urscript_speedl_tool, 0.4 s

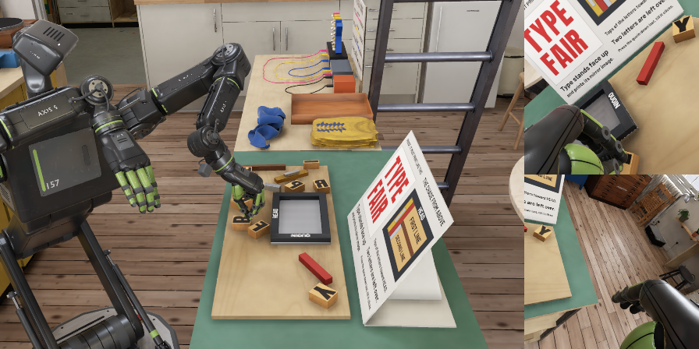R -275 564 985, 0 100 0, 65 0 -76, 96, tips 15 -12 123, 21 106 124, 4 106 125, -13 107 122, -28 104 102. L -58 744 1178, -1 100 0, -100 -1 9, 0, tips 15 -45 123, 25 -50 125, 5 -50 124, -10 -40 59, -21 -40 54. Base. Camera 828, -1 47 88, 100 3 0

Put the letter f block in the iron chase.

speedl(in_tool([0.001, 0.000, 0.000, 0.00, 0.00, 0.00]), a=5) # right
rq_move(0) # right
set_thumb([0.000, 0.000, 0.000]) # right
set_index([0.000, 0.000, 0.000]) # right
set_middle([0.000, 0.000, 0.000]) # right
set_ring([0.000, 0.000, 0.000]) # right
set_little([0.000, 0.000, 0.000]) # right
speedl(in_tool([-0.007, -0.008, 0.006, -0.01, 0.01, 1.04]), a=5) # left
rq_move(129) # left
set_thumb([-0.002, 0.114, 0.019]) # left
set_index([0.008, -0.083, 0.010]) # left
set_middle([0.000, -0.080, 0.012]) # left
set_ring([0.000, 0.000, 0.009]) # left
set_little([-0.001, 0.000, 0.008]) # left
set_base([0.000, 0.000, 0.000])
